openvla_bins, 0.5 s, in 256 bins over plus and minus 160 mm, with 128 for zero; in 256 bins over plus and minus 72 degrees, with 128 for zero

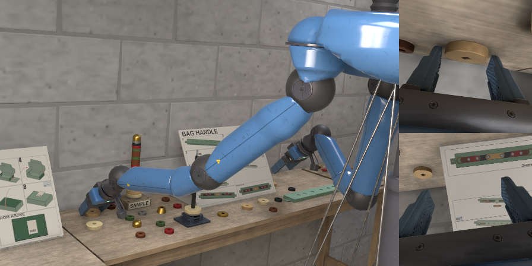R 331 138 1918, -53 60 60, -70 9 -71, 94. L -363 256 1620, -54 53 65, -73 7 -68, 63. Base. Camera 622, 8 -98 -20

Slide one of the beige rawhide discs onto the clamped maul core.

128 128 128 128 128 128 255 135 114 126 128 130 128 131 128 128 128
